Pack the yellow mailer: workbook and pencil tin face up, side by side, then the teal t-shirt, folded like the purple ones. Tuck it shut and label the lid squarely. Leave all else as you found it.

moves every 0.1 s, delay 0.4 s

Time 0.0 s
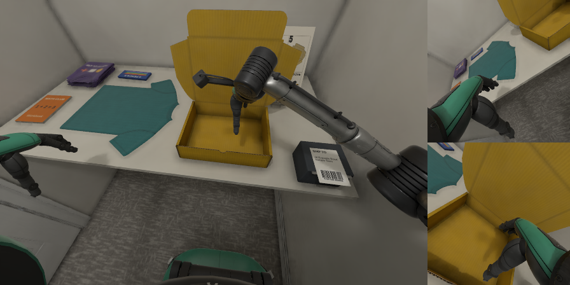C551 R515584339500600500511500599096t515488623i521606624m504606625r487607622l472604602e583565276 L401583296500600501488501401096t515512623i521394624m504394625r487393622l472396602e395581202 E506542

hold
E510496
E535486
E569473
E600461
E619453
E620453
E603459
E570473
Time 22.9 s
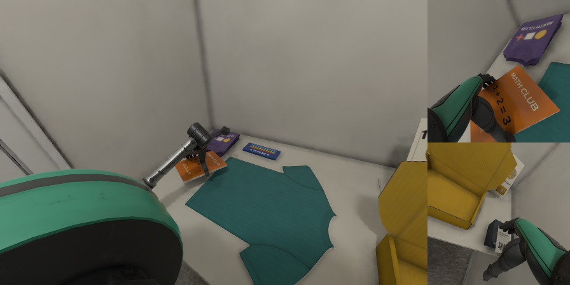C531 R616584182500600500575500566096t515488623i521606624m504606625r487607622l472604602e537509115 L478606375500600500538500408096t515523617i521382617m504381616r488382615l472389597e421587306 E549526

L526497482500517500500
L526497482500517499500
L526498482500517499500
L525498482500517500500
L524498482499517500500e501496505
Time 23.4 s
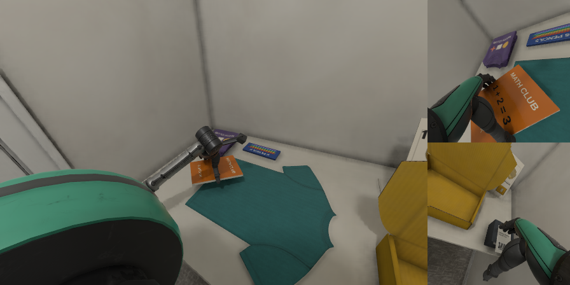C531 R616584182500600500575500566096t515488623i521606624m504606625r487607622l472604602e537509115 L491605366499600500510500401096t515523617i521382617m504381616r488383615l471389597e421587307 E549526

L524498482499517499500
L524498482500517499500
L524498482500517499500
L523498483500517499500
L523498483500517500500
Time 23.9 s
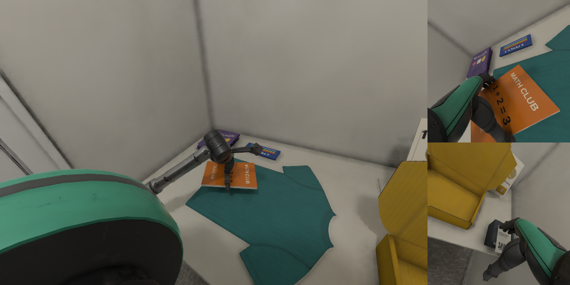C531 R616584182500600500575500566096t515488623i521606624m504606625r487607622l472604602e537509115 L506604355499600500476500403096t515523617i521382617m504381616r488383615l471389597e423586309 E549526

L523497482500517500500m501501500r500509504
L521497481499517499500
L520497479499517499500
L517497477500517499500r500510504
L515497475500517499500
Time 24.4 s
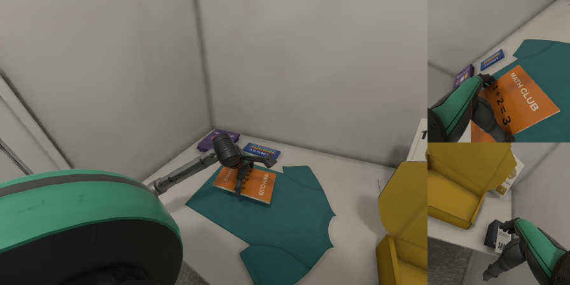C531 R616584182500600500575500566096t515488623i521606624m504606625r487607622l472604602e537509115 L518604346499600500446500416096t515523617i521382617m504381616r488383615l471389597e426586312 E549526

L512497473500517500500
L511497472499517500500
L509497471499517500500
L509497469500517499500m499500500r501511504
L509497468500517499500
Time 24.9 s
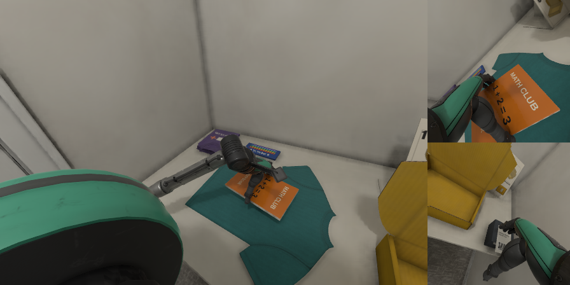C531 R616584182500600500575500566096t515488623i521606624m504606625r487607622l472604602e537509115 L527603335500600500425500434096t515523617i521382617m505381616r487383616l471389597e429586314 E549526

L509497468499517500500
L509497468499517500500
L510497468499517500500
L512497469500517500500
L514497470500517500500
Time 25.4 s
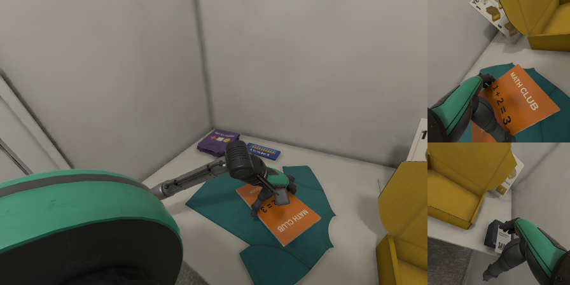C531 R616584182500600500575500566096t515488623i521606624m504606625r487607622l472604602e537509115 L532601317500600500407500464096t515523617i521382617m504381616r487383616l471389597e431586315 E549526

L517497470499517499500
L520497471499517499500
L523497472500516500500
L526496473500516500500t497486505
L529496472499516499500
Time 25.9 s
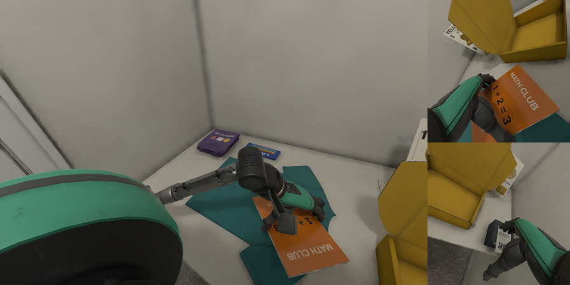C531 R616584182500600500575500566096t515488623i521606624m504606625r487607622l472604602e537509115 L539600300500600500400500495096t515523617i521382617m504381616r487383616l471389597e441589316 E549526

L532497470499515499500
L533497469500515500500m500505502
L534497470500515500500
L535497471499514499500
L536497472499513499500
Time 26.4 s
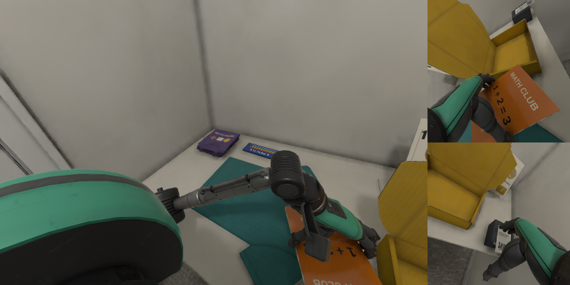C531 R616584182500600500575500566096t515488623i521606624m504606625r487607622l472604602e537509115 L551599286500600500403500522096t514523617i521382617m504381616r487383616l471389597e462593316 E549526

L537498473500513499500
L537499474500511499500
L538499475500507499500e536488489
L538500476499503499500e534484491
L539500477499501499500e532485487
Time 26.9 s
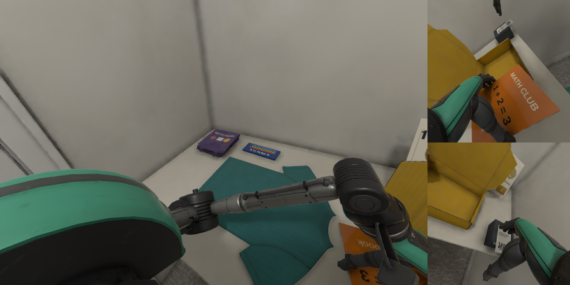C531 R616584182500600500575500566096t515488623i521606624m504606625r487607622l472604602e537509115 L570598270499600500412499547096t515524617i521383617m504382617r487384617l471389597e485591310 E549526

L539500477499501499500e532487481
L540501478500501499500e531485479
L539502479500501499500e529478485
L536501481e526472491
L532501485499500499500e522471493
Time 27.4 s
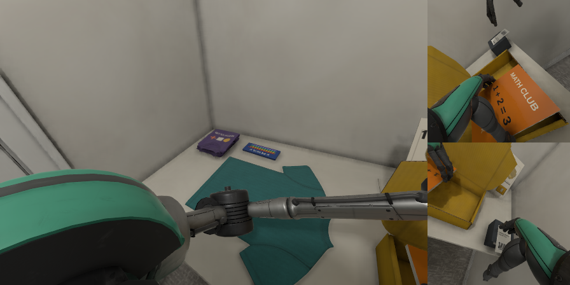C531 R616584182500600500575500566096t515488623i521606624m504606625r487607622l472604602e537509115 L590598257499600500417499556096t515524617i521383617m504382617r487384617l471389597e504583302 E549526

L525501490499500499500e517476494
L517500494e511482496
L509500498t497486505r502510503e505491499
hold
L500499501500500499500
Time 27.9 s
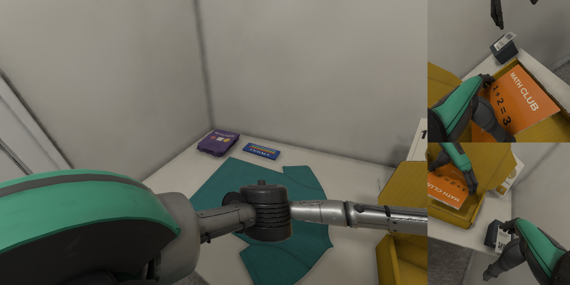C531 R616584182500600500575500566096t515488623i521606624m504606625r487607622l472604602e537509115 L609600246499600501419498559096t515524617i521383617m504382617r487384617l471389597e518569296 E549526

L500499501500500499500
L500500500
L499504500
L499510500e498499503
L500517500m500503502r501509503e498498504
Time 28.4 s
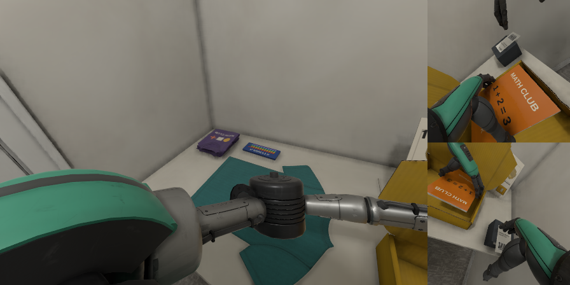C531 R616584182500600500575500566096t515488623i521606624m504606625r487607622l472604602e537509115 L612600245500600500419499559096t514524617i521383617m504383617r488384616l471389597e519567295 E549526

L500521501e498498504
L500524501e498499504
L500523501e499498503
L499522501e500498503
L499518501t498487504e500497502
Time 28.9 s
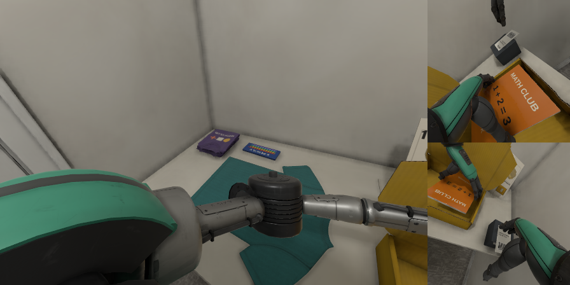C531 R616584182500600500575500566096t515488623i521606624m504606625r487607622l472604602e537509115 L612605245500600500419500559096t514524617i521383617m504382618r488384616l471389597e519567297 E549526

L500514501e501497501
L500509500e501497501
Le501499501
L500500500
hold
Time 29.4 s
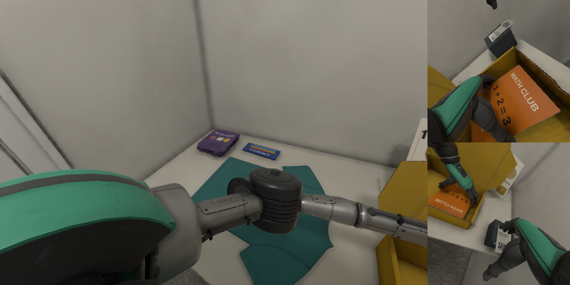C531 R616584182500600500575500566096t515488623i521606624m504606625r487607622l472604602e537509115 L613618246500600500419500559096t515523617i521383617m504382618r488384616l471389597e519566298 E549526

hold
L500500500
L500502500
L499503500
L499503500
L500503500
